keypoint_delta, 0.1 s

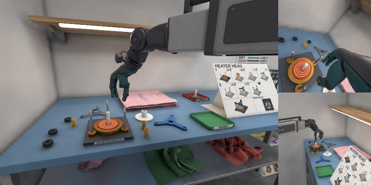R -75 152 493, -1 100 0, -71 0 71, 45, tips 15 18 122, 23 79 123, 6 77 123, -9 31 78, -18 32 69. Base. Camera 291, 1 26 96, 100 -2 0

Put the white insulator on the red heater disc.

R538510534497500503505501498t500500500i500498500m500500500r500500500l500501502 B500500500
